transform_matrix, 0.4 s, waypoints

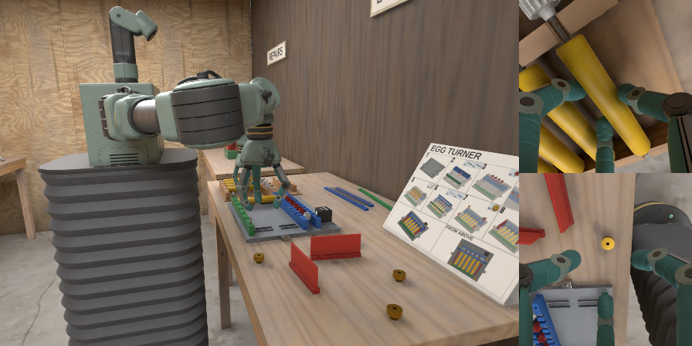R 338 -299 162, 0 0 -100, -85 53 0, 55, tips 0 -36 147, 31 18 147, -31 18 146. L 424 355 34, 0 0 -100, 0 -100 0, 37, tips 0 22 147, 25 -15 146, -24 -15 147. Base. Camera 171 -1009 387, 22 95 -21, 97 -23 -2
right matrix: -0.528 -0.849 -0.001 0.338 -0.849 0.528 -0.002 -0.299 0.002 0.000 -1.000 0.162; gripper: 0.055; thumb: 0.000 -0.036 0.147; index: 0.031 0.018 0.147; middle: -0.031 0.018 0.146
left matrix: 1.000 0.002 -0.001 0.424 0.002 -1.000 -0.004 0.355 -0.001 0.004 -1.000 0.034; gripper: 0.037; thumb: 0.000 0.022 0.147; index: 0.025 -0.015 0.146; middle: -0.024 -0.015 0.147
base: 0.000 0.000 0.000

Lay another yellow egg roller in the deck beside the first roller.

right matrix: -0.528 -0.849 -0.001 0.338 -0.849 0.528 -0.002 -0.298 0.002 0.000 -1.000 0.162; middle: -0.030 0.018 0.146
left matrix: 1.000 0.001 0.000 0.424 0.001 -1.000 -0.003 0.344 0.000 0.003 -1.000 0.072; gripper: 0.022; thumb: 0.000 0.010 0.141; index: 0.021 -0.008 0.144; middle: -0.020 -0.010 0.146
